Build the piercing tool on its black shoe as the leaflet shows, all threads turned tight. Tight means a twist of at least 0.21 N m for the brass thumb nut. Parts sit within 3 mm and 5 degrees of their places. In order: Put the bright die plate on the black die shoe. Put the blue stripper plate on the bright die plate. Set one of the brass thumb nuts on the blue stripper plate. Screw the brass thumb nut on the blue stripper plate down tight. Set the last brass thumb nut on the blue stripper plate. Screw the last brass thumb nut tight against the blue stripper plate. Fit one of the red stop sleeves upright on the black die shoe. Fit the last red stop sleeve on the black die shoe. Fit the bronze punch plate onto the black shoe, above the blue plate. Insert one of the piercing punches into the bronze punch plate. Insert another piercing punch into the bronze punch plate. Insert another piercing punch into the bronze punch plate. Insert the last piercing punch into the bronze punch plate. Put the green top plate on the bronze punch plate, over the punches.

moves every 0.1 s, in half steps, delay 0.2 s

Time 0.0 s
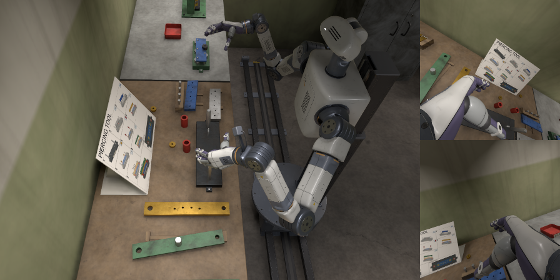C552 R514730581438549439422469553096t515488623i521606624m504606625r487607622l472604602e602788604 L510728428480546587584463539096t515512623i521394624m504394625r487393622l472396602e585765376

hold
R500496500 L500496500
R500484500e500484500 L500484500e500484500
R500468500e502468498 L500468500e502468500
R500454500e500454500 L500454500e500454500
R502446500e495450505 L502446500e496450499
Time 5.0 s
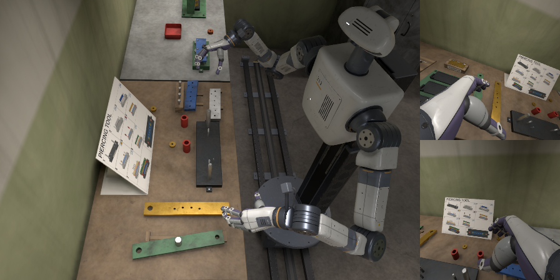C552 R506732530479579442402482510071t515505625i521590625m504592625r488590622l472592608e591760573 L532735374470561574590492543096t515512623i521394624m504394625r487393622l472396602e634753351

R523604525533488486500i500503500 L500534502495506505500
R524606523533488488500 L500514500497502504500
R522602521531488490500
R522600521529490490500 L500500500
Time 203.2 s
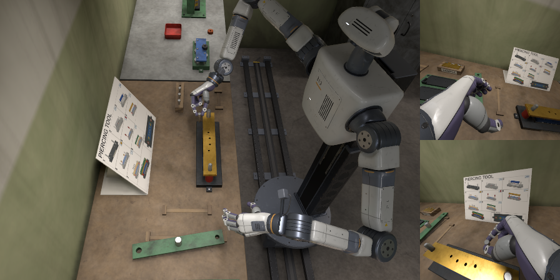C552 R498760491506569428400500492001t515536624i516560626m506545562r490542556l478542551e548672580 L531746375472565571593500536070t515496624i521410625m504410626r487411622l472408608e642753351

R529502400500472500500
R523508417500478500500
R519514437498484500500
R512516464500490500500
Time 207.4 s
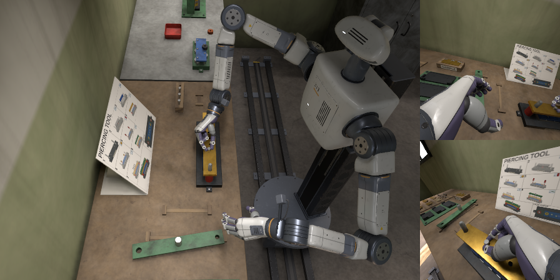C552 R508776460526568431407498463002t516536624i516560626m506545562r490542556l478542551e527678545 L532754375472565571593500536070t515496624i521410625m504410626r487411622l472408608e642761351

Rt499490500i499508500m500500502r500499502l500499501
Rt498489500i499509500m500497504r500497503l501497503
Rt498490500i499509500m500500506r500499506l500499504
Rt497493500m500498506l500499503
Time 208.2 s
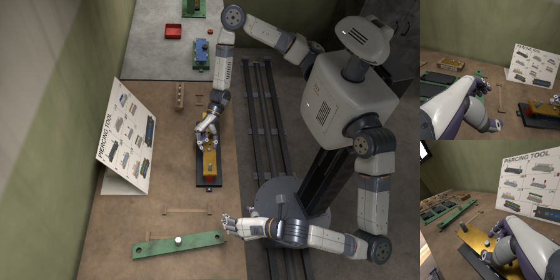C552 R508776460526568431407499463020t515523624i515572625m507543572r490540563l479539558e528677546 L531754375472565571593500536070t515496624i521410625m504410626r487411622l472408608e642761351

R496440520t501513498i501489498m500500497r500500497l501500497e533486566
R502432529t500499501i500500501m500500501r500500501l500500501e543474570
R510432543t500498501i500501501l500500502 L500500500
R515438556t499493501i499505501r500500502l500500502
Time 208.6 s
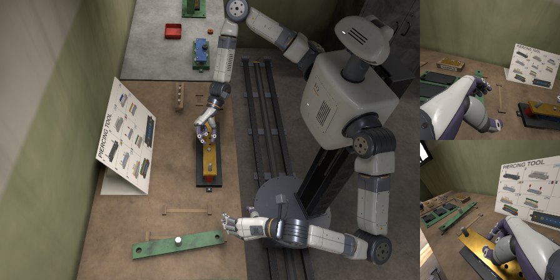C552 R507767463526568431407498464004t516534623i516562624m507543571r490540563l479539557e532676555 L531754375472565571593500536070t515496624i521410625m504410626r487411622l472408608e642761351

R517444567t500496501r500500501
R518446569
R515456556
R511470537
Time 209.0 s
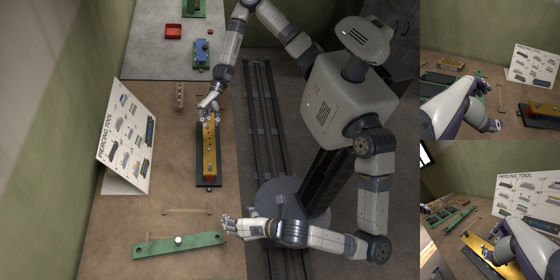C552 R510754475525568431407498464014t515527624i515567625m507543574r490540566l479539559e545672573 L531754375472565571593500536070t515496624i521410625m504410626r487411622l472408608e642761351

R506484520500500500500
hold
hold
hold
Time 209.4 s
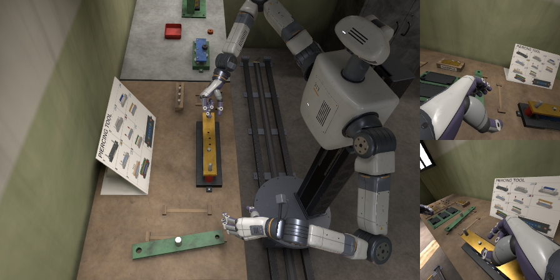C552 R512748482525568431407498464014t515526625i515567625m507543574r490540566l479539559e558678588 L531754375472565571593500536070t515496624i521410625m504410626r487411622l472408608e642761351

hold
hold
R495498503
R488494510500502502500
R481490521499504504500
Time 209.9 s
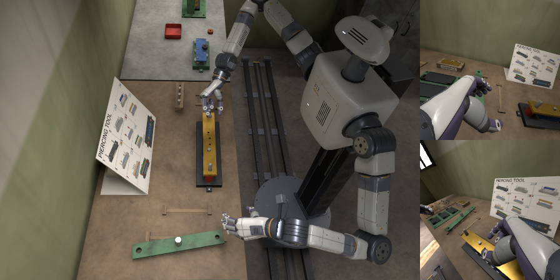C552 R512748482525568431407498464014t515526625i515567625m507543574r490540566l479539559e558678588 L531754375472565571593500536070t515496624i521410625m504410626r487411622l472408608e642761351

R473486531499508506500e529532528
R465484542498510508500e534546532
R457484550498514510500e542556535
R453486562500518510500e550566537
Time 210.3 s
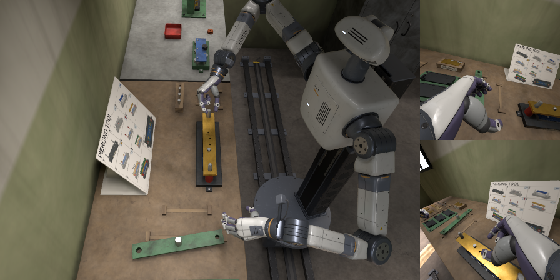C552 R508746487520568430406495468014t515526625i515567625m507543574r490540566l479539559e562683592 L531754375472565571593500536070t515496624i521410625m504410626r487411622l472408608e642761351

R448490575502524509500e552578533
R443494588503528507500
R441500598501534506500
R443506609501540504500
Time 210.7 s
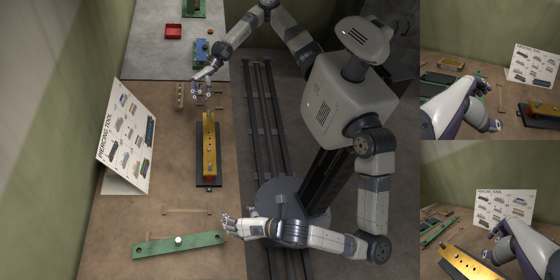C552 R495743504504570428402488484014t515526625i515567625m507543574r490540566l479539559e575701600 L531754375472565571593500536070t515496624i521410625m504410626r487411622l472408608e642761351

R447514616502544502500
R453524621500546500500e556602495
R461532621499548496500e552602486
R472540615497548493500e544598476
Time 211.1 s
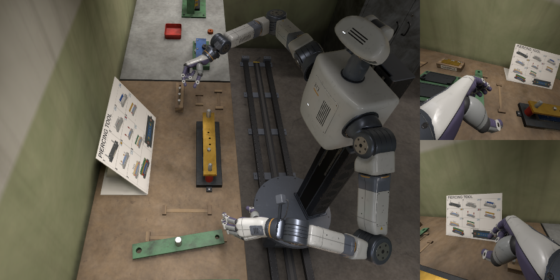C552 R485745524484570430401486510014t515526625i515567625m507543574r490540566l479539559e584717602 L531754375472565571593500536070t515496624i521410625m504410626r487411622l472408608e642761351

R480544606495546493500e539588471
R489546594494542491500e533578470
R495546583494538491500e527566469
R501540566496532491500e520554471
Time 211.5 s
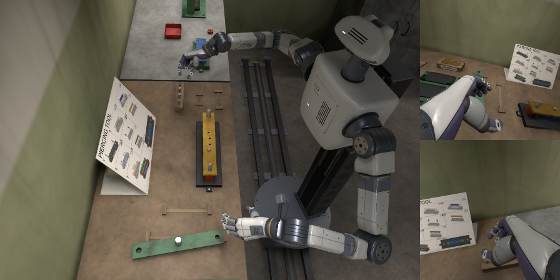C552 R478754548464569437410492542014t515526625i515567625m507543574r490540566l479539559e594737598 L531754375472565571593500536070t515496624i521410625m504410626r487411622l472408608e642761351

R504536550497524493500e515542477
R503524533497516495500e510528484
R502514519499510496500e504516491
hold
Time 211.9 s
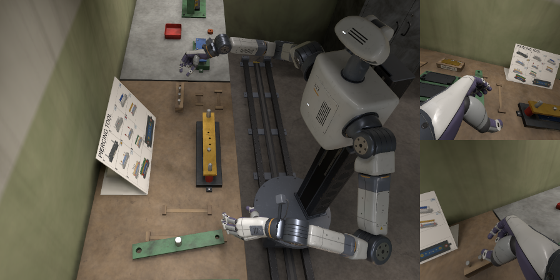C552 R478762561456569443420499560014t515526625i515567625m507543574r490540566l479539559e598749592 L531754375472565571593500536070t515496624i521410625m504410626r487411622l472408608e642761351

hold
hold
hold
R496508499
R494518501
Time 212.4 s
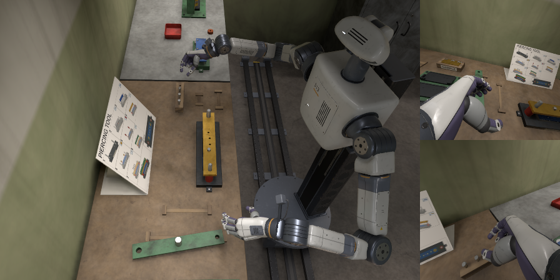C552 R478763563455570444422500562014t515526625i515567625m507543574r490540566l479539559e599751591 L531754375472565571593500536070t515496624i521410625m504410626r487411622l472408608e642761351

R487540501
R482558500500500502500
R480568500
R482564498
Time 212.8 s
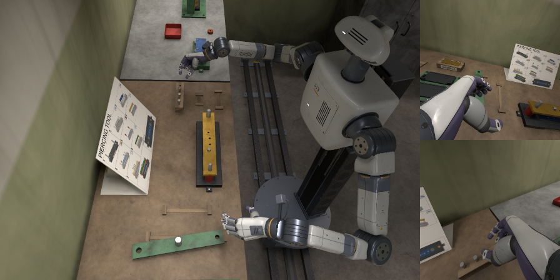C552 R477768563455570444422500562014t515526625i515567625m507543574r490540566l479539559e598752590 L531754375472565571593500536070t515496624i521410625m504410626r487411622l472408608e642761351

R490544498
R494524499
hold
R500504500
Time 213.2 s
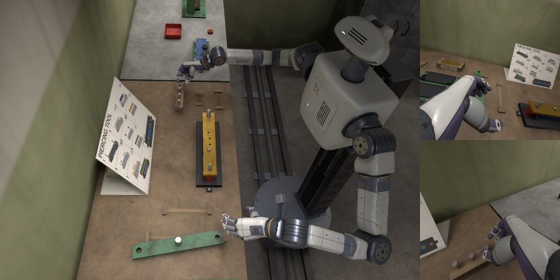C552 R473780562455569444422500562014t515526625i515567625m507543574r490540566l479539559e596756586 L531754375472565571593500536070t515496624i521410625m504410626r487411622l472408608e642761351

hold
hold
R500506500
R498514498
R497526495
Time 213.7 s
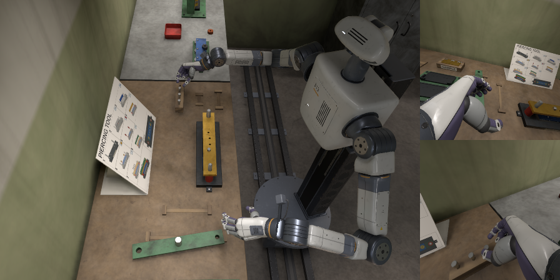C552 R473780562455569444422500562014t515526625i515567625m507543574r490540566l479539559e596757586 L531754375472565571593500536070t515496624i521410625m504410626r487411622l472408608e642761351

R493532493500500498500
R495524495
R497514495
R500506498
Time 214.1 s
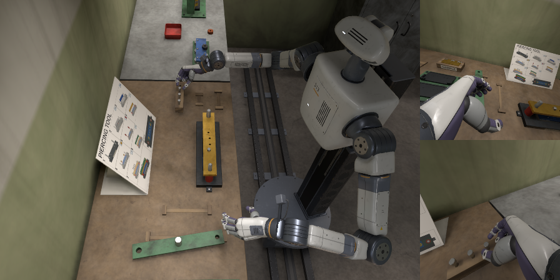C552 R473785561455569444422500562014t515526625i515567625m507543574r490540566l479539559e596758584 L531754375472565571593500536070t515496624i521410625m504410626r487411622l472408608e642761351

R500502500
hold
hold
Rt500507500i500496501
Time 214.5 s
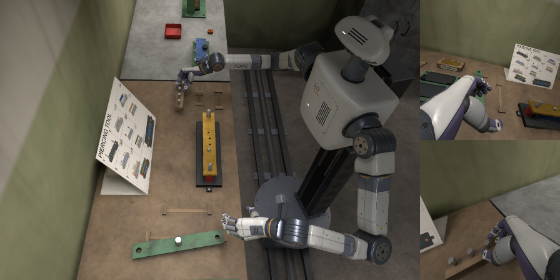C552 R472787561455570444422500562014t515526625i515567625m507543574r490540566l479539559e596759583 L531754375472565571593500536070t515496624i521410625m504410626r487411622l472408608e642761351

hold
Ri501495500
Rt500506500i501493500
Rt500505500i501493500
Rt499505500i500494500
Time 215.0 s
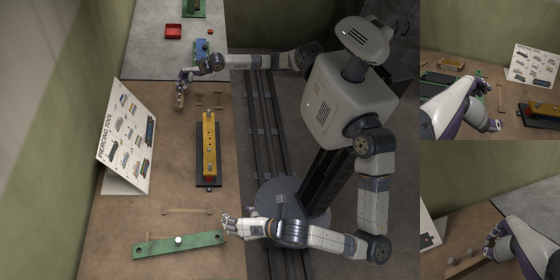C552 R472787561455570444422500562004t515533625i516562626m507543574r490540566l479539559e595759583 L531754375472565571593500536070t515496624i521410625m504410626r487411622l472408608e642761351

Rt500504498i500496498
Rt501508497i501492497m500500498r500500498l500500499
Rt501512495i502488495m500500497r500500497l501500497
Rm500500497
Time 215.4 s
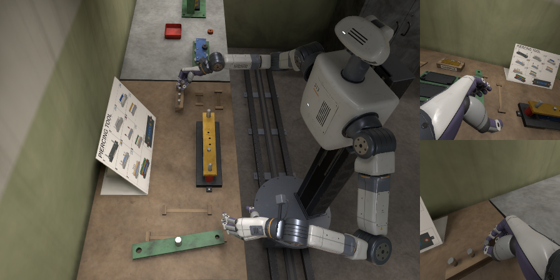C552 R472787561455570444422500562002t515535625i516560626m507543574r490540566l479539559e595759583 L531754375472565571593500536070t515496624i521410625m504410626r487411622l472408608e642761351

Rt501512496i502488496m500500497r500500497l501501497
R500494500m500500497r500500497l501500497
R500490500m500500497
R500486500m500500497r500500497l500500498e500490508
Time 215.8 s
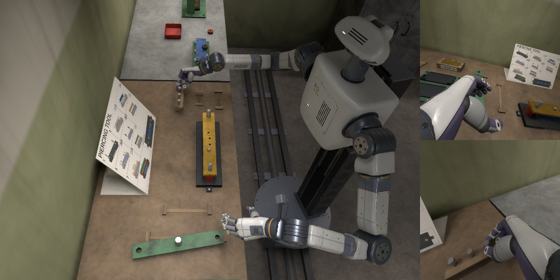C552 R472787561455570444422500562001t515535624i516559625m507544570r490540562l479540556e595759583 L531754375472565571593500536070t515496624i521410625m504410626r487411622l472408608e642761351

R500486500
Rm500500497r500501497l500500498
hold
Rm500500497l500501498
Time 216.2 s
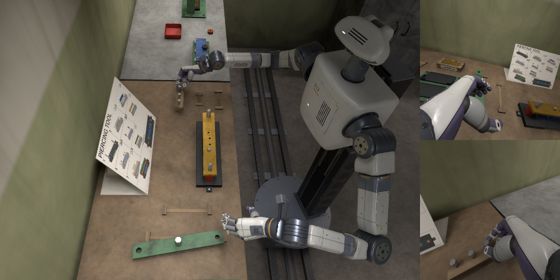C552 R472784561455570444422500562001t515535624i516559625m507544567r490540559l479540554e595758585 L531754375472565571593500536070t515496624i521410625m504410626r487411622l472408608e642761351

hold
R500498500m500501498r500501499
R500494500
R500488500m500501499r499501499l500501499
R500476500
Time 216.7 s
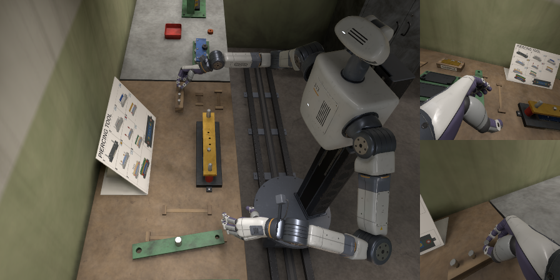C552 R472784561455570444422500562002t515535624i516559625m507545564r490541557l479540551e595758585 L531754375472565571593500536070t515496624i521410625m504410626r487411622l472408608e642761351

R500464498
R504452493500498500500r500501499
R508448481500494500500
R514446460500486500500
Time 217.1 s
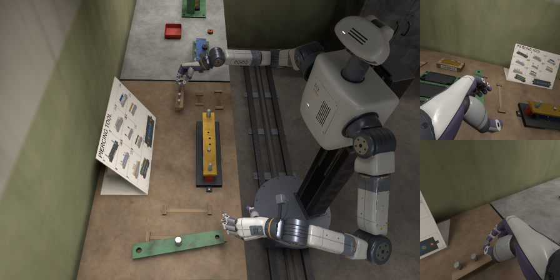C552 R472778561455570444422500562002t515535624i516559625m507545563r490542556l478541551e595756586 L531754375472565571593500536070t515496624i521410625m504410626r487411622l472408608e642761351

R523450437498478500500
R532460415498472500500e498476518
R537472401500468500500
R540480396500466500500
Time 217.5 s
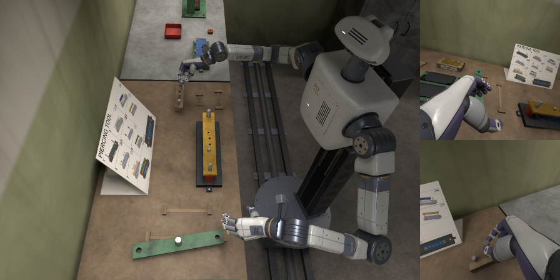C552 R476768551462569439415501553002t515535624i516559625m507545563r490543556l478541551e594752589 L531754375472565571593500536070t515496624i521410625m504410626r487411622l472408608e642761351

R538484396498464500500
R540486394498464498500
R538484396500464498500
R538484396500466500500
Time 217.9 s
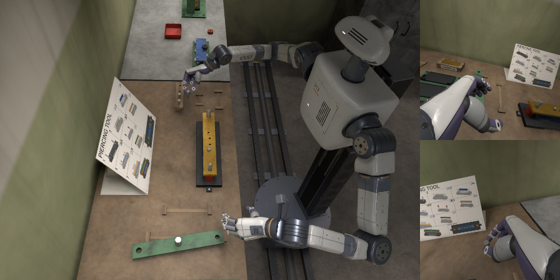C552 R485764529478569431405501531002t515535624i516559625m507545563r490543556l478541551e592749591 L531754375472565571593500536070t515496624i521410625m504410626r487411622l472408608e642761351

R538486396500466500500
R540490394498464498500
R538492394498464500500
R538494394498466500500
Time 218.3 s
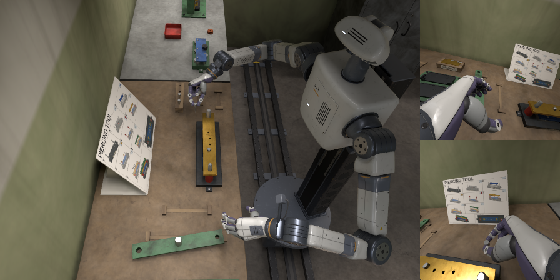C552 R494761506496570428400502506002t515535624i516559625m507545563r490543556l478541551e585747590 L531754375472565571593500536070t515496624i521410625m504410626r487411622l472408608e642761351

R539494392500466500500
R538498394500466498500
R535502399500466498500
R529510418500474500500
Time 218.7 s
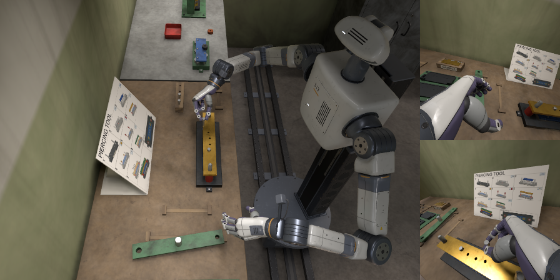C552 R503760484515569430402502481002t515535624i516559625m507545563r490543556l478541550e574751583 L531754375472565571593500536070t515496624i521410625m504410626r487411622l472408608e642761351

R523516439500480500500
R513516468
R505512487498496500500
R500506498
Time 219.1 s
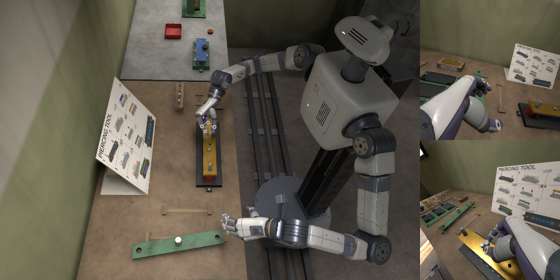C552 R509762468528570434407503464002t515535624i516559625m507545563r490543556l478541551e565756573 L531754375472565571593500536070t515496624i521410625m504410626r487411622l472408608e642761351

hold
hold
R500502500500500502500
R500506502
R500510502500500502500
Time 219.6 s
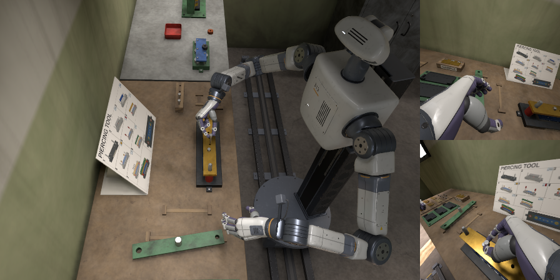C552 R509763467528569433407502464002t515535624i516559625m507545563r490543556l478541550e565758572 L531754375472565571593500536070t515496624i521410625m504410626r487411622l472408608e642761351

R498514502498500502500
R498520500
R500522500
R500528500
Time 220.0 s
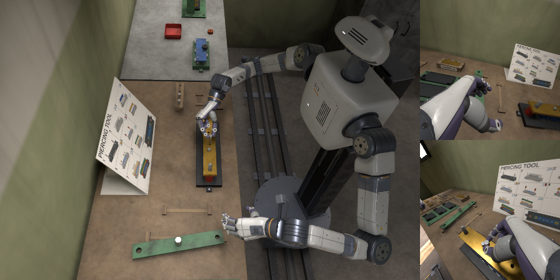C552 R509765468527569433407501463002t515535624i516559625m507545563r490543556l478541551e567758572 L531754375472565571593500536070t515496624i521410625m504410626r487411622l472408608e642761351

R500532500
R500530500
R500526500
R500522500t503512496
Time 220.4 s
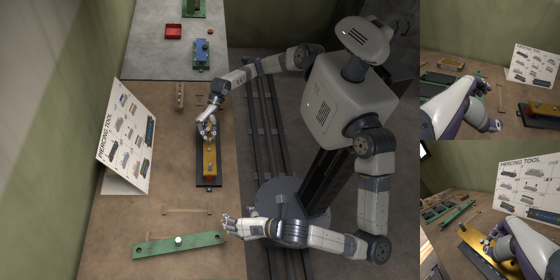C552 R509772468527569432407501463002t515535624i516559625m507545563r490543556l478541550e569760572 L531754375472565571593500536070t515496624i521410625m504410626r487411622l472408608e642761351

R500518500
R500512500
R500508500
hold
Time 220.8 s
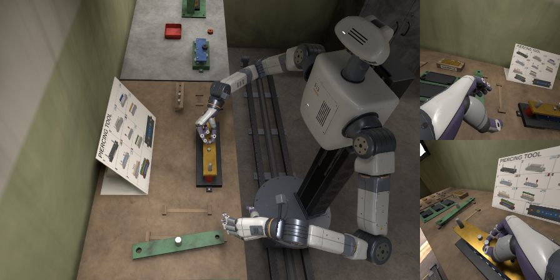C552 R509776468527569433407501463002t516535624i516559625m507545563r490543556l478541551e571761572 L531754375472565571593500536070t515496624i521410625m504410626r487411622l472408608e642761351

R502504500
hold
Rt501512497
Rt500509497i501491497
Rt500503499i500497499
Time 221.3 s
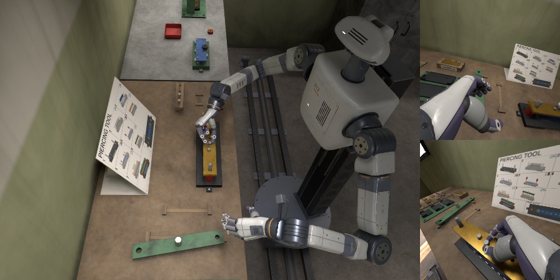C552 R509776468527569432407500464002t516535624i516559625m507545563r490543556l478541551e571761572 L531754375472565571593500536070t515496624i521410625m504410626r487411622l472408608e642761351

Rt500499500i500501500
R500504500t500497500i500503500
Rt500495500i500505500
Rt499492500i499509500m500498503r500500503l500499503
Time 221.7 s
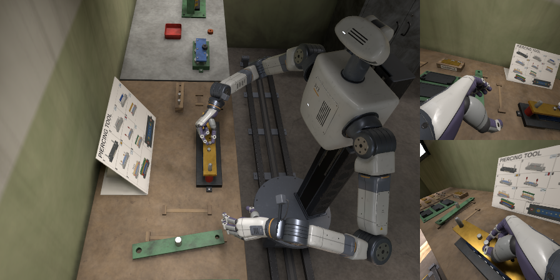C552 R509776468527569432407500463003t516534624i516559625m507545563r490543556l478541550e571761572 L531754375472565571593500536070t515496624i521410625m504410626r487411622l472408608e642761351

Rt498491500i499510500m500499503r500499504
Rt498492500i499510501m499499507r500498507l501498506
R500502500t498494500i499507501m499499507r500499503l501499503
R500496502t498497500m500500506r500500502
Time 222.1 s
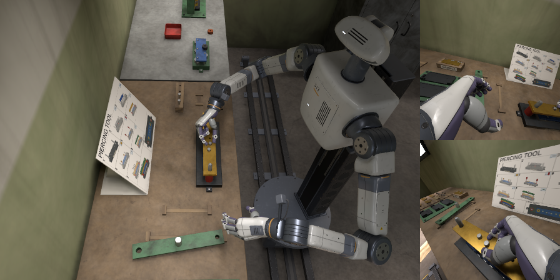C552 R509776468527569432407500463012t517528624i516565625m507544565r490542558l478541553e571761572 L531754375472565571593500536070t515496624i521410625m504410626r487411622l472408608e642761351

R497488505t499504500i500499500m500500504r500499504l500500504
R496466509t501511498i501492498m500501500r500499502l500500502
R496450511t501515497i501487497m500500497r500500498l500501499
R496450511t500499500i499501500m500500502r500500502l501500501
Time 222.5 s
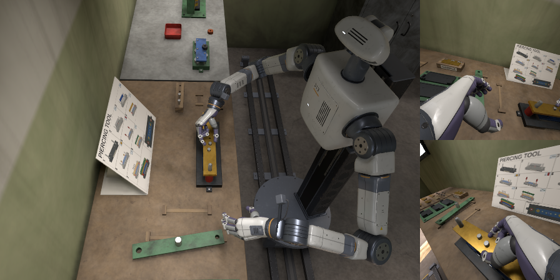C552 R509775468527569433407501463019t515523624i515571626m506543572r490541562l479539557e570761572 L531754375472565571593500536070t515496624i521410625m504410626r487411622l472408608e642761351

R497464505t500498501i500501501m500500502r500500502
R498480502t499492502i499505502r500500502l500500502
Rt500496501m500500501r500500501l500500501
Rm500500501r500500501
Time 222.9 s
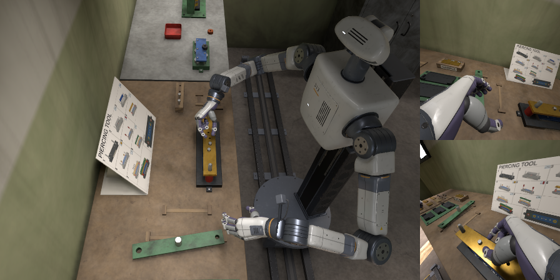C552 R508766470527569433407501463010t515530624i516566625m506543573r490540565l479539559e567757574 L531754375472565571593500536070t515496624i521410625m504410626r487411622l472408608e642761351

hold
R500502502
R498500510500502500500
R494498521500508500500
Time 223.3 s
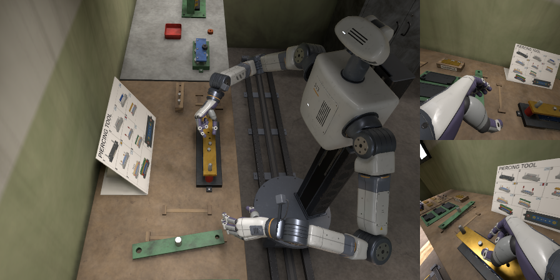C552 R508765470527569433407501463014t515526624i515568626m506543574r490540566l479539559e567757574 L531754375472565571593500536070t515496624i521410625m504410626r487411622l472408608e642761351

R485496542502516500500
R476496565500524500500
R468496587500530500500
R463496599500534500500
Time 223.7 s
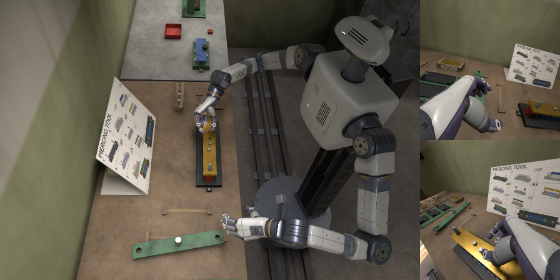C552 R505765476521569431404501471014t515526624i515568626m506543574r490540566l479539559e569756577 L531754375472565571593500536070t515496624i521410625m504410626r487411622l472408608e642761351

R461494602502538500500
R461498600502538500500
R463504599500536502500
R464512595500536502500
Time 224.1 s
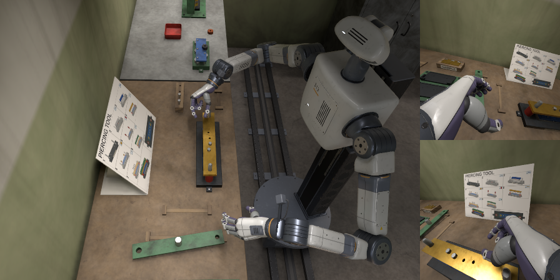C552 R496764499501569428400501499014t515526624i515568626m506543574r490540566l479539559e581747589 L531754375472565571593500536070t515496624i521410625m504410626r487411622l472408608e642761351

R464518593502534500500
R465522589502534498500
R466526587500534500500
R466528587500532500500
